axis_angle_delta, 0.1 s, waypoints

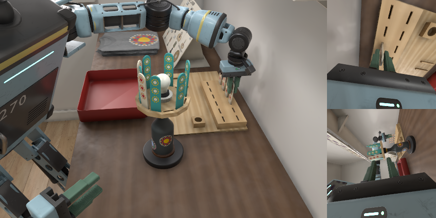R 434 -175 230, 28 96 -1, 0 -1 -100, 30. L 620 487 98, 0 1 -100, -88 -47 -1, 13. Base. Camera 697 -452 695, -29 74 -61, 93 36 -1

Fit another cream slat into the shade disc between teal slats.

right position: 0.0 0.0 0.0; rotation: 0.01 -1.00 -0.05 0.3
left position: -0.1 0.0 0.0; gripper: 0.0
base: 0.0 0.0 0.0
